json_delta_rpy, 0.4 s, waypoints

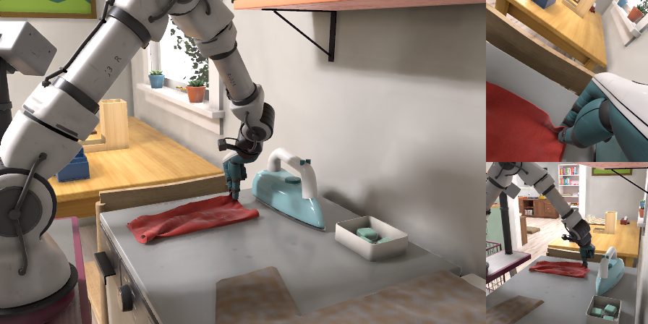R 749 203 887, 0 1 -100, 0 100 1, 0, tips 13 41 125, 16 52 126, 7 45 63, -10 43 56. Camera 358 -849 1288, 35 89 -27, 93 -37 1

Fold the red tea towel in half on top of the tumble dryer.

{"arm": {"position": {"x": 4.6, "y": 3.5, "z": -5.4}, "rotation": {"roll": -17.2, "pitch": 0.1, "yaw": 3.6}, "thumb": {"thumb_x": 3.2, "thumb_y": 13.3, "thumb_z": -3.9}, "index": {"index_x": 1.9, "index_y": -11.3, "index_z": -3.9}, "middle": {"middle_x": 0.0, "middle_y": -0.2, "middle_z": 0.5}, "ring": {"ring_x": 0.0, "ring_y": -0.1, "ring_z": 0.2}}}
